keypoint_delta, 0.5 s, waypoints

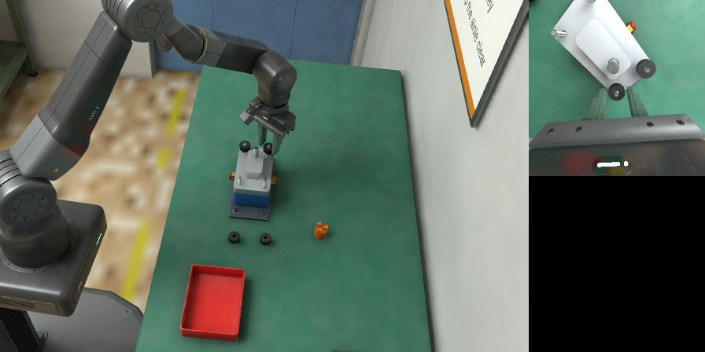R 78 1069 1049, 0 100 0, -76 0 66, 34. Base. Camera 1175, 5 75 66, 100 -6 0

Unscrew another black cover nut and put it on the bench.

R500500500474500521525500477 B500500500
